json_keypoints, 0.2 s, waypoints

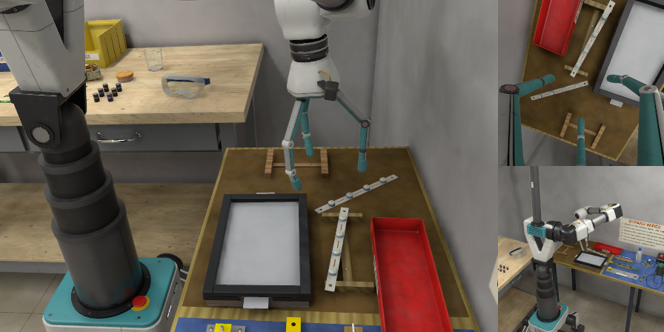R 521 -79 800, 11 -4 -99, -97 20 -12, 120, tips 0 -67 200, 57 33 200, -58 33 200. Camera 483 -774 1234, -12 84 -52, 99 9 -7
{"arm": {"points": [507.7, -74.4, 919.2, 589.3, -92.7, 808.1, 452.8, -64.9, 791.9], "thumb": [0.0, -67.1, 199.6], "index": [57.0, 33.4, 199.8], "middle": [-57.5, 33.2, 199.9]}}

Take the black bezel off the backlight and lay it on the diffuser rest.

{"arm": {"points": [477.9, -99.4, 921.0, 578.5, -81.9, 815.5, 414.8, -115.7, 789.4], "thumb": [0.0, -83.5, 199.6], "index": [72.0, 41.4, 199.8], "middle": [-72.5, 42.2, 199.9]}}
